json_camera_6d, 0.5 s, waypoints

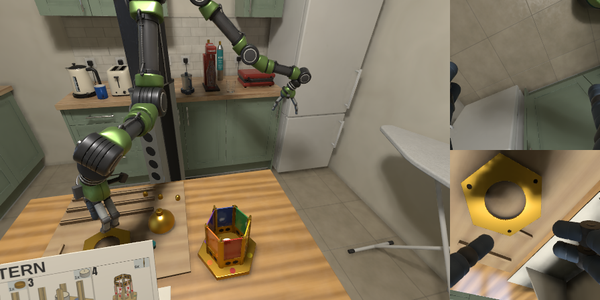R -338 200 587, -4 93 36, 80 25 -55, 56, tips 0 -39 139, 12 33 134, -12 34 136. L 390 -260 1386, -1 84 54, -95 -18 26, 126, tips 0 75 145, 12 -74 147, -12 -74 147. Base. Camera 1484, 1 -84 -54
{"right": {"position": [-0.338, 0.200, 0.587], "rotation": [0.603, -0.268, 0.751, 0.797, 0.246, -0.552], "gripper": 0.056, "thumb": [0.000, -0.039, 0.139], "index": [0.012, 0.033, 0.134], "middle": [-0.012, 0.034, 0.136]}, "left": {"position": [0.390, -0.260, 1.386], "rotation": [-0.314, 0.514, -0.798, -0.949, -0.180, 0.258], "gripper": 0.126, "thumb": [0.000, 0.075, 0.145], "index": [0.012, -0.074, 0.147], "middle": [-0.012, -0.074, 0.147]}, "base": [0.000, 0.000, 0.000]}

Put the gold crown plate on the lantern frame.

{"right": {"position": [-0.399, 0.247, 0.660], "rotation": [0.646, -0.360, 0.673, 0.759, 0.395, -0.517], "gripper": 0.039, "thumb": [0.000, -0.030, 0.129], "index": [0.012, 0.026, 0.131], "middle": [-0.012, 0.027, 0.130]}, "left": {"position": [0.390, -0.260, 1.386], "rotation": [-0.314, 0.514, -0.798, -0.949, -0.179, 0.259], "gripper": 0.126, "thumb": [0.000, 0.075, 0.145], "index": [0.012, -0.074, 0.147], "middle": [-0.012, -0.074, 0.147]}, "base": [0.000, 0.000, 0.001]}
